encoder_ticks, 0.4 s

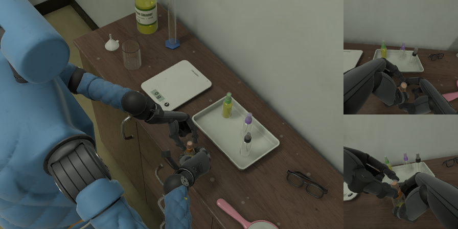R joints 17 58 -56 124 -3 -34 116, 417 -154 50, 18 72 -68, 97 -24 0, 26, tips 17 24 123, 25 66 125, 6 68 124, -13 42 57. L joints 37 4 -67 109 4 -80 104, 415 -145 110, 1 -66 -75, -96 -21 17, 15, tips 17 -25 124, 25 -68 125, 6 -44 75, -13 -40 67. Torso joints 382. Camera -58 -780 1273, 34 51 -79, 82 -57 -2
2244,2711,1414,3460,2012,1661,3369,26,17,24,123,25,66,125,6,68,124,-13,42,57,2471,2093,1288,3283,2097,1135,3235,15,17,-25,124,25,-68,125,6,-44,75,-13,-40,67,382

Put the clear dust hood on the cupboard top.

2244,2711,1414,3459,2012,1662,3369,12,19,50,115,24,53,121,6,55,119,-13,42,57,2471,2093,1288,3283,2096,1135,3235,3,17,-31,124,25,-62,125,6,-44,75,-13,-40,67,382
